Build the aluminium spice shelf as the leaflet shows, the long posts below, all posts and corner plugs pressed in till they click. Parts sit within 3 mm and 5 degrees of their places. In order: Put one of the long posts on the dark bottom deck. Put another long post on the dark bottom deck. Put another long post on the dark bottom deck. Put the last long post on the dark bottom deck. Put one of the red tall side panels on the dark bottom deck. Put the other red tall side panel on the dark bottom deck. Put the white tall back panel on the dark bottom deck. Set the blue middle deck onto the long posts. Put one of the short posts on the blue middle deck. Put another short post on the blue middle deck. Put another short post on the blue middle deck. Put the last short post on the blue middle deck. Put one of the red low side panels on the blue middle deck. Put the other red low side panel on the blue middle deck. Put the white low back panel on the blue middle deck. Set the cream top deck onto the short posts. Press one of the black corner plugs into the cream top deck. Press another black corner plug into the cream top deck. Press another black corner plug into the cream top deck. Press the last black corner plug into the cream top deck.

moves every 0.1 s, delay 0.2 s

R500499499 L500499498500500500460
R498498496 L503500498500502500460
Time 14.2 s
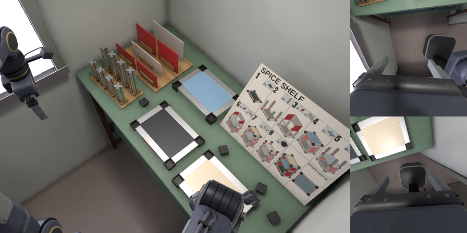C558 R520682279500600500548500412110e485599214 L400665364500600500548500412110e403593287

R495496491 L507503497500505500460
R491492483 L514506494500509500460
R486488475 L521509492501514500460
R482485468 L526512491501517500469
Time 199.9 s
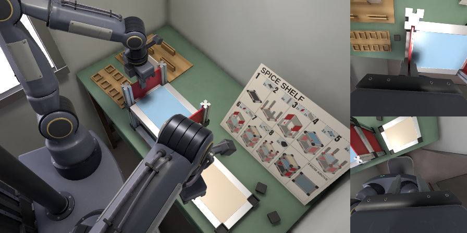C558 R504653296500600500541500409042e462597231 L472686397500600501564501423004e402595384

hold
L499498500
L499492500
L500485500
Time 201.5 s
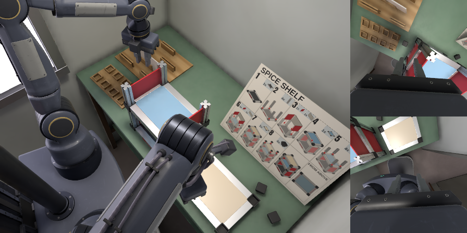C558 R504653296500600500541500409042e462597231 L473678417500600500593500463026e406596387

L501520525500482499500
L501520525500482500500
L501520525501481500500
L501520525501482500500
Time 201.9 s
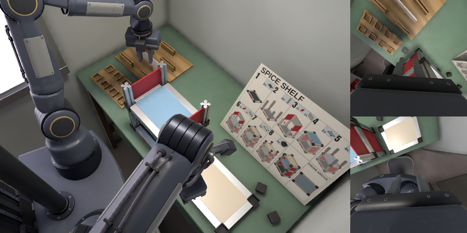C558 R504653296500600500541500409042e462597231 L474686428500600500599500489026e413597392

L500520525500482499500
L500519524500482499500
L501520524501481500500
L501520525501482500500e514512517
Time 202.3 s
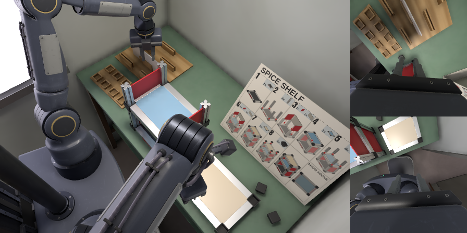C558 R504653296500600500541500409042e462597231 L475696440500600499598500520026e419601398

L501519525500482500500
L500519525500482499500
L501520525501482499500
L501520524501482500500
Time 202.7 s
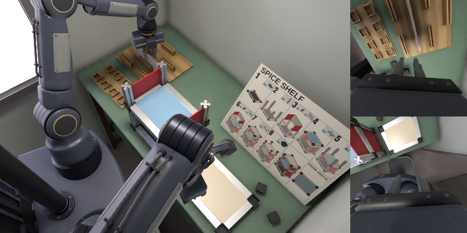C558 R504653296500600500541500409042e462597231 L475704449500600500591501542026e426606405

L501518522500484500500
L501514517500487500500
L500509512501491500500
L500505506501494500500
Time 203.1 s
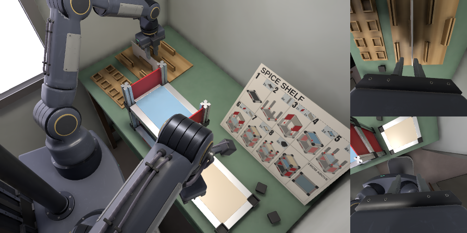C558 R504653296500600500541500409042e462597231 L476712459500600499578500563026e432613411

hold
L499500500
hold
hold
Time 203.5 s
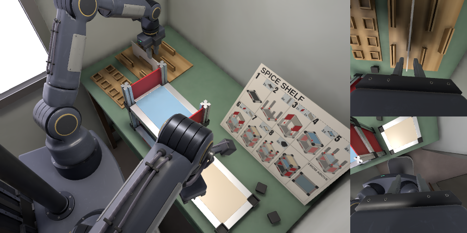C558 R504653296500600500541500409042e462597231 L476715462500600500573500569026e433614412

hold
L499505498
L498513498
L498522499
L499526499500500499500
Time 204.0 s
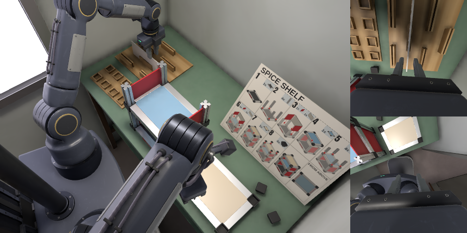C558 R504653296500600500541500409042e462597231 L476716462500600500573500569026e434615412

L499523499
L499516499
L499507499
L499502499
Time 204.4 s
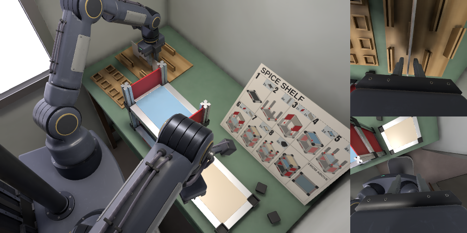C558 R504653296499600500541500409042e462597231 L476726462500600500573500569026e436619415

hold
hold
L500499499500500500474
hold
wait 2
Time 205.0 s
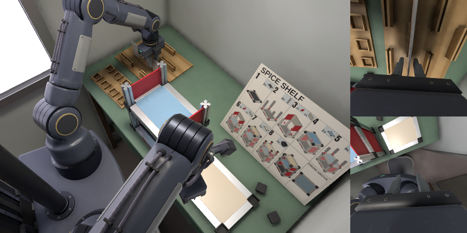C558 R504653296499600500541500409042e462597231 L476728462500600500573500569026e436619416

hold
hold
hold
hold
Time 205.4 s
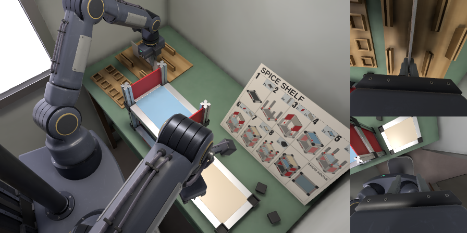C558 R504653296499600500541500409042e462597231 L476728462500600500573500569003e436619416

L499495500
L499490500
L500482499
L500473498
L502465494
L505461487
